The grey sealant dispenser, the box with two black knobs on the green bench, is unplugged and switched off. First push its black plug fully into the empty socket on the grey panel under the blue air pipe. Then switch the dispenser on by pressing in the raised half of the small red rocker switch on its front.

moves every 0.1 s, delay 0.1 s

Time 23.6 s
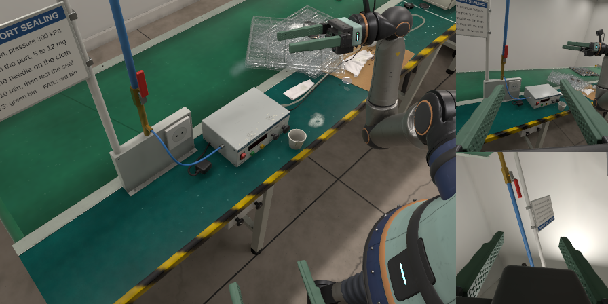C552 R528611408402507483514468406080e598676404 L511616290479507598594474522080e562648184

hold
R500500500500499499500
R499500500499498498500
R498500500497496496500
R497501500496493493500
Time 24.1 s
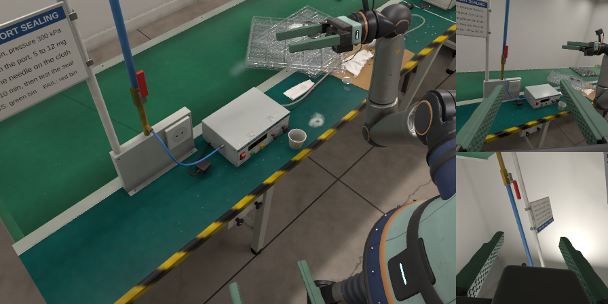C552 R527611408403510479516465408080e598674406 L511616290479507598594474522080e562648184

R496501500495490489500
R496501500494489487500
R496501500495489486500
R496501499495489486500
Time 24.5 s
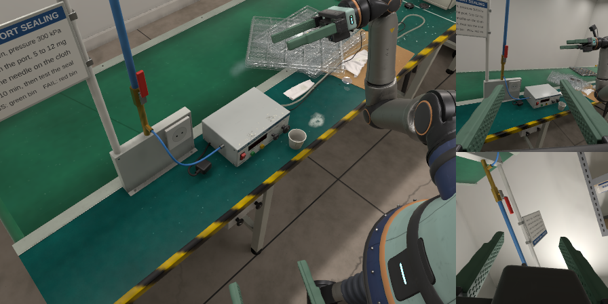C552 R525612408411525463523454414080e599664416 L511616290479507598594474522080e562648184

R495501499495489486500
R495502500495490485500
R494501500495490484500
R493501499496490484500
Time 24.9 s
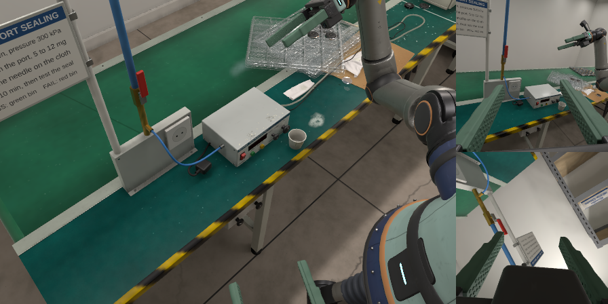C552 R523613407425540447524442422080e598651425 L511616290479507598594474522080e562648184

R490502498496491484500
R487502497495492485500
R483502494493494486500
R477503491490497488500
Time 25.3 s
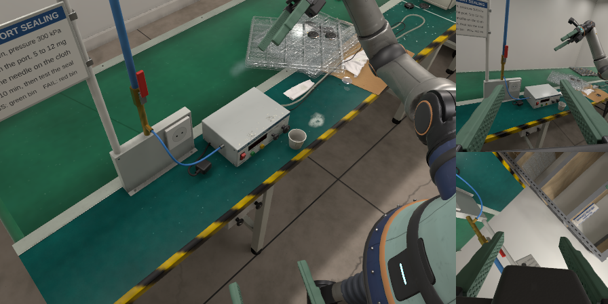C552 R517614406444551434519431430080e597636431 L511616290479507598594474522080e562648184

R473505489487501491500
R470506487485504495500
R471505487484507499500
R472505487483509501500
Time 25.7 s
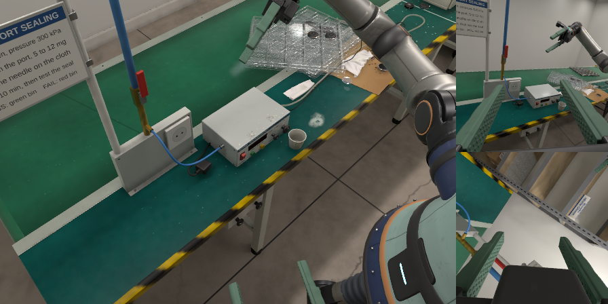C552 R505616400445541427509416447080e596631432 L511616290479507598594474522080e562648184

R476506488483509502500
R478506489483509503500
R479507490483509503500
R481507490483509502500
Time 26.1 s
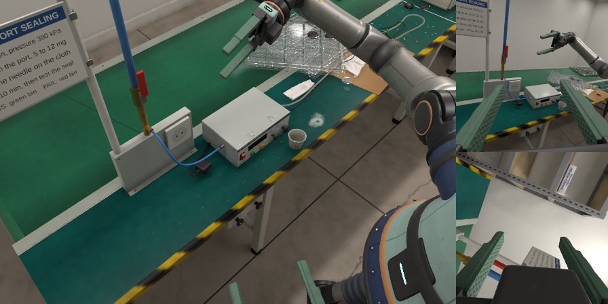C552 R495619395435519427507405469080e596641430 L511616290479507598594474522080e562648184

R482507491483508501500
R483508492482508501500
R484508493482508500500
R484510493483508500500
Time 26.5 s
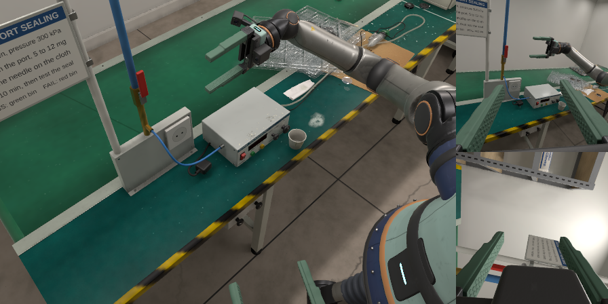C552 R488622392426500433505400495080e596651425 L511616290479507598594474522080e562648184

R485510494483508499500
R486511495482507498500
R487512496482507498500
R487512497483507497500
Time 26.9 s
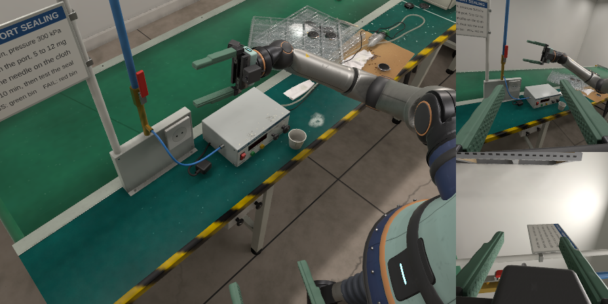C552 R481626389419484443504402521080e597660419 L511616290479507598594474522080e562648184

R488514497483507496500
R489515498483506495500
R489515499483506494500
R490516500484507494500
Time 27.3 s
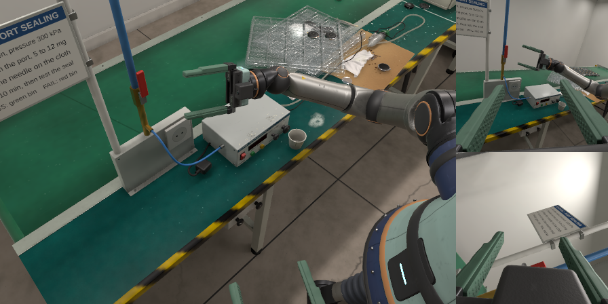C552 R476632389413477457500411546080e597666415 L511616290479507598594474522080e562648184

R491517501484507493500
R492517502484507492500
R493518503485507491500
R494518504486507490500
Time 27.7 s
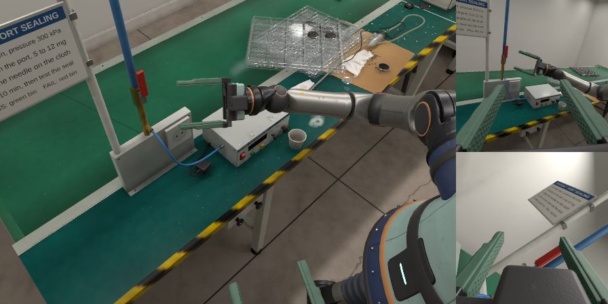C552 R472640389406479471497425566080e598665416 L511616290479507598594474522080e562648184

R494518504486507489500
R495518505486507489500
R496518505487507489500
R497518506487508488500
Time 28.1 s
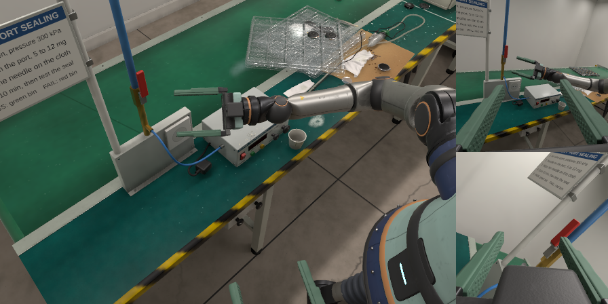C552 R470648391402490485493441581080e597656422 L511616290479507598594474522080e562648184

R498518507487508488500
R499519507488508488500
R499519507489508487500
R500518508489508487500
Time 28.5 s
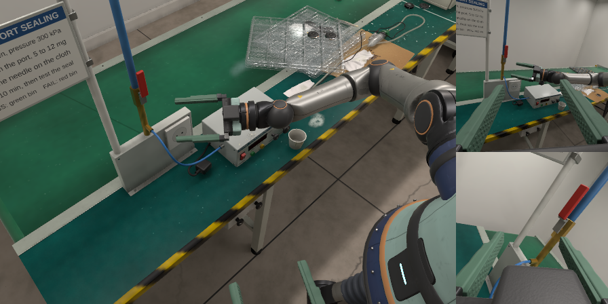C552 R469656394400507497494459591080e594648427 L511616290479507598594474522080e562648184

R501518508489508487500
R502518508489508487500
R502518507489508487500
R502518507489509486500
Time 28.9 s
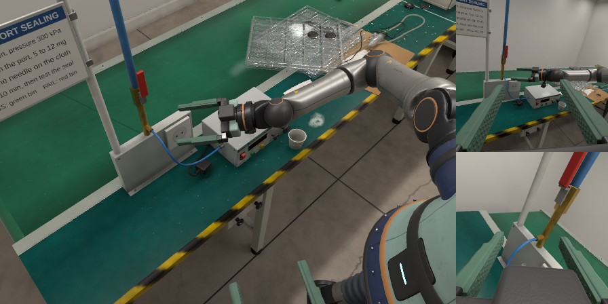C552 R470664397404527506500476597080e590644428 L511616290479507598594474522080e562648184

R502517508489509486500
R503517508489509487500
R504517508490509487500
R504517508490510487500
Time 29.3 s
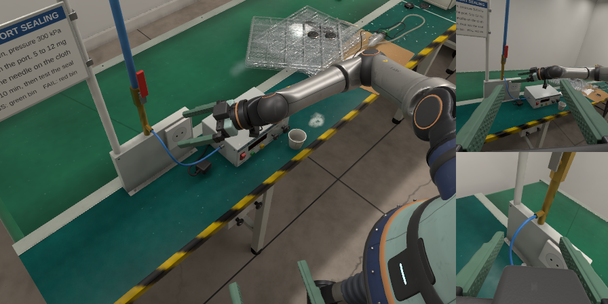C552 R471672401413548513510491599080e586644428 L511616290479507598594474522080e562648184

R504517507490510487500
R504517508490510487500
R505516508490510487500
R505516508490511487500
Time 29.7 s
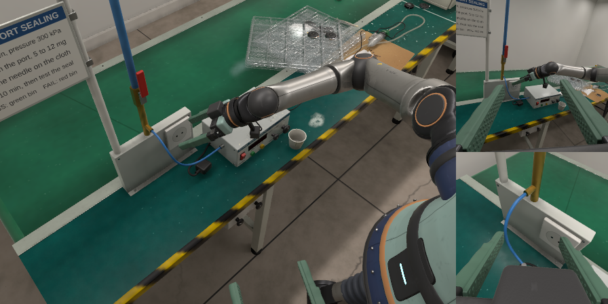C552 R473679404426566517524503597080e581646426 L511616290479507598594474522080e562648184

R506516507491511487500
R506516507491511487500
R506516507491512487500
R506516507491512487500
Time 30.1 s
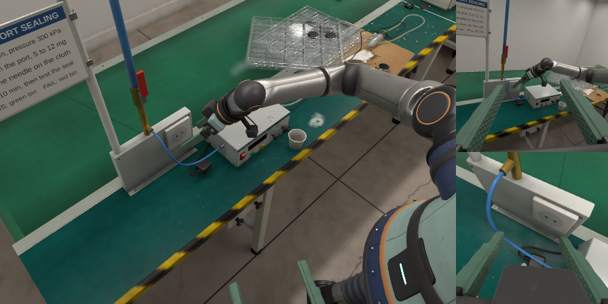C552 R475686408444581517542509590080e575649423 L511616290479507598594474522080e562648184

R506515507492512488500
R506514507492512488500
R506514507492512489500
R505512506493511490500
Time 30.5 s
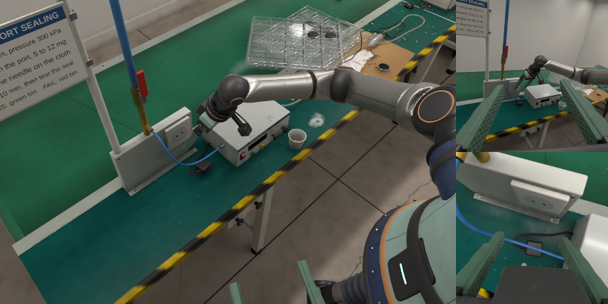C552 R478693411462591515559511580080e569650419 L511616290479507598594474522080e562648184

R504509504495508492500
R503506503497505495500
R501503502498503498500
hold
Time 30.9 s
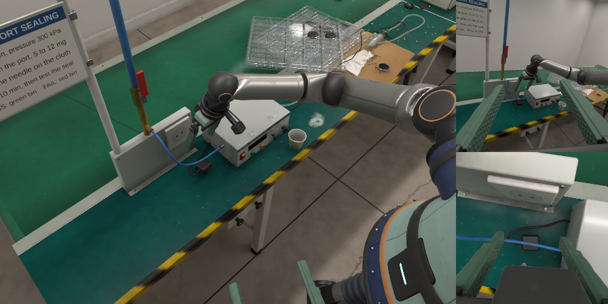C552 R479696412471595512567511574080e566651417 L511616290479507598594474522080e562648184

hold
R500500500501500499495
R500504500500500497500
R499508500498500495486
